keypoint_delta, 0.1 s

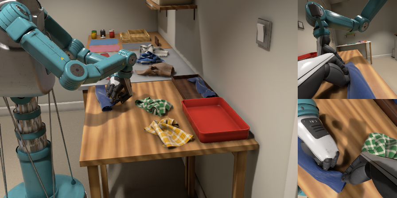R -182 572 1432, -70 69 -14, 66 72 21, 0, tips 15 38 125, 16 53 126, 7 45 63. L -226 587 1489, -43 75 -50, -44 31 84, 0, tips 14 -42 124, 17 -51 125, 6 -45 63. Base. Camera 603, -1 37 93, 100 3 0

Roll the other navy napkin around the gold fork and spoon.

R499501500497497499503503501t501515495i502486495m500500500 L505498501498501504502499496t502490497i503513495m500500500 B500500500
